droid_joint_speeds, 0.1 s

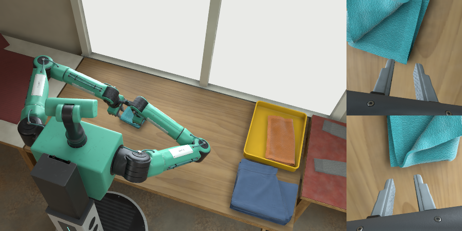R joints 54 33 -64 124 -125 103 169, 482 -94 84, 22 7 -97, 97 -5 22, 29. L joints 90 27 -103 119 70 -75 1, 491 36 83, 22 -8 -97, -97 7 -23, 30. Torso joints 606. Base. Camera -609 -608 1780, 56 17 -81, 33 -94 3

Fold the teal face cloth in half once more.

[-0.02, 0.15, 0.16, -0.02, 0.24, 0.05, 0.07, 0.73, 0.07, -0.10, 0.03, -0.30, 0.30, 0.02, -0.74, 0.70, 0.000, 0.000, 0.000, 0.00]
